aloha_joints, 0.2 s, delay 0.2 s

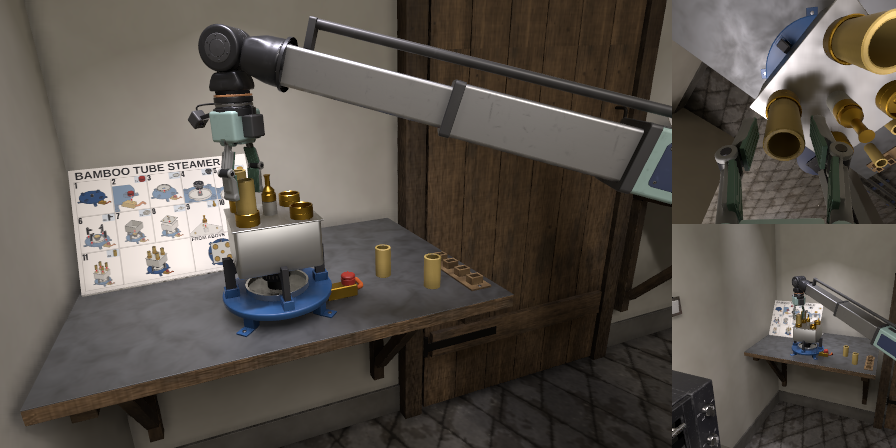R joints 31 107 235 235 0 -106 17, 816 -455 264, 0 0 -100, -74 -68 0, 52. Torso joints 537. Base. Camera 891 293 430, -29 -90 -31, -95 32 -5
[0.535, 1.860, 0.235, 0.235, -0.001, -1.858, 0.293, 0.54, 0.537, 0.000, 0.000, 0.000]

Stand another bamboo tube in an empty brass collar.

[0.547, 1.914, 0.238, 0.238, -0.001, -1.911, 0.281, 0.54, 0.537, 0.000, 0.000, 0.000]
